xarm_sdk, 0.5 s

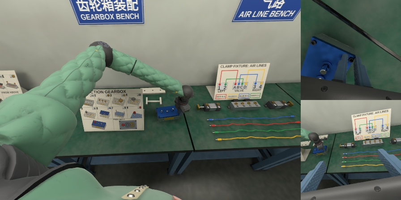R 421 -583 1372, 77 40 -50, 46 -89 1, 110. L 699 -41 889, 0 0 -100, -78 -63 0, 14. Base. Head 16 47. Camera 137 16 1597, 65 19 -74, 28 -96 -1
right.set_servo_cartesian([420.7, -582.9, 1372.0, 179.1, -60.1, 28.2])
right.set_gripper_position(850)
left.set_servo_cartesian([698.9, -41.0, 888.5, 180.0, -0.2, -51.2])
left.set_gripper_position(112)
base.move(0.0, 0.0, 0.0)
head.move(16.0, 47.0)

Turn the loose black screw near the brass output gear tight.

right.set_servo_cartesian([420.4, -582.9, 1372.2, 178.9, -60.1, 28.4])
left.set_servo_cartesian([698.2, -41.4, 887.9, 180.1, 0.0, 11.9])
head.move(15.9, 47.0)
